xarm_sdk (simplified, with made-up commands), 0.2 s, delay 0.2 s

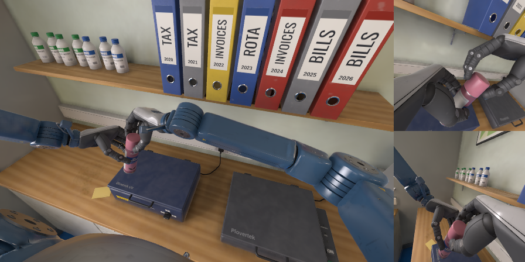R 474 453 489, -22 51 -83, 55 77 33, 49, tips 22 28 177, 30 98 179, 6 97 178, -17 96 173, -39 98 155. L 471 478 409, 6 -79 -61, -99 -12 6, 45, tips 21 -27 177, 29 -92 178, 5 -94 178, -18 -92 173, -39 -90 155. Head 24 39. Camera 136 42 923, 71 31 -63, 41 -91 0
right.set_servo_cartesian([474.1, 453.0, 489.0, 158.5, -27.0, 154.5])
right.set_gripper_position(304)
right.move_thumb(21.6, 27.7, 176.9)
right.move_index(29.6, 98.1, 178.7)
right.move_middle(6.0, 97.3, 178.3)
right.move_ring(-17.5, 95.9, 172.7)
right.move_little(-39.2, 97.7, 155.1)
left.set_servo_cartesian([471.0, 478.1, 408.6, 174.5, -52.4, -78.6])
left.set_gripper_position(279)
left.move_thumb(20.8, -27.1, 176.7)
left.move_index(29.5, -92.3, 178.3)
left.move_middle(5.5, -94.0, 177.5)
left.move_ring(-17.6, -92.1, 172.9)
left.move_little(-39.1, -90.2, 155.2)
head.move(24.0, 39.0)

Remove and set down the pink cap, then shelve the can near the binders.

right.set_servo_cartesian([473.9, 453.1, 488.9, 158.5, -27.0, 154.5])
right.set_gripper_position(182)
right.move_thumb(23.9, 67.9, 166.3)
right.move_index(29.1, 74.7, 172.5)
right.move_middle(5.7, 85.8, 175.0)
right.move_ring(-17.4, 89.9, 172.7)
right.move_little(-39.2, 93.3, 155.1)
left.set_servo_cartesian([471.0, 478.7, 409.1, 174.4, -52.4, -78.5])
left.set_gripper_position(184)
left.move_thumb(19.5, -65.2, 166.7)
left.move_index(28.8, -72.3, 172.2)
left.move_middle(5.9, -83.7, 174.2)
left.move_ring(-16.7, -84.0, 170.2)
